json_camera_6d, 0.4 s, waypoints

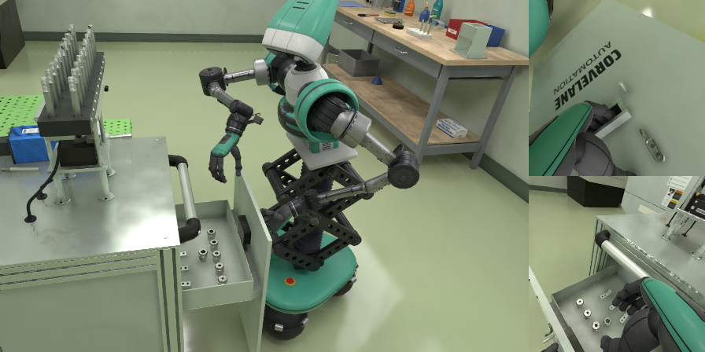R -111 -1 1338, 16 94 31, -73 32 -61, 47, tips 15 16 125, 21 78 126, 4 78 126, -12 78 122, -27 80 110. L -34 160 1404, -92 -11 -38, 29 -84 -46, 77, tips 15 0 125, 21 -92 125, 4 -93 126, -13 -94 122, -27 -91 108. Camera 1041, 8 -84 -53
{"right": {"position": [-0.111, -0.001, 1.338], "rotation": [0.666, 0.125, -0.735, -0.728, 0.322, -0.605], "gripper": 0.047, "thumb": [0.015, 0.016, 0.125], "index": [0.021, 0.078, 0.126], "middle": [0.004, 0.078, 0.126], "ring": [-0.012, 0.078, 0.122], "little": [-0.027, 0.080, 0.110]}, "left": {"position": [-0.034, 0.160, 1.404], "rotation": [0.269, 0.530, -0.804, 0.290, -0.841, -0.457], "gripper": 0.077, "thumb": [0.015, 0.000, 0.125], "index": [0.021, -0.092, 0.125], "middle": [0.004, -0.093, 0.126], "ring": [-0.013, -0.094, 0.122], "little": [-0.027, -0.091, 0.108]}}

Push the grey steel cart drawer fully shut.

{"right": {"position": [-0.110, -0.001, 1.338], "rotation": [0.667, 0.125, -0.735, -0.728, 0.321, -0.606], "gripper": 0.048, "thumb": [0.015, 0.016, 0.125], "index": [0.021, 0.078, 0.126], "middle": [0.004, 0.078, 0.126], "ring": [-0.012, 0.078, 0.122], "little": [-0.027, 0.080, 0.110]}, "left": {"position": [-0.069, 0.163, 1.393], "rotation": [0.281, 0.533, -0.798, 0.210, -0.845, -0.491], "gripper": 0.074, "thumb": [0.015, -0.001, 0.125], "index": [0.021, -0.087, 0.126], "middle": [0.004, -0.092, 0.126], "ring": [-0.012, -0.094, 0.122], "little": [-0.026, -0.083, 0.110]}}
